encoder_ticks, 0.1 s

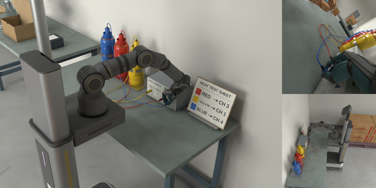R joints 14 70 -2 65 -135 -63 38, 544 -23 55, 14 2 -99, -12 99 0, 7, tips 16 30 104, 18 51 106, 1 50 104. Torso joints 578. Base. Camera -594 -1076 1083, 56 63 -53, 75 -66 1
2204,2845,2025,2785,510,1336,2480,7,16,30,104,18,51,106,1,50,104,578,0,0,2048

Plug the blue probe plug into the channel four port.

2206,2854,2026,2768,519,1339,2492,0,17,67,81,16,22,90,4,36,97,577,0,0,2048
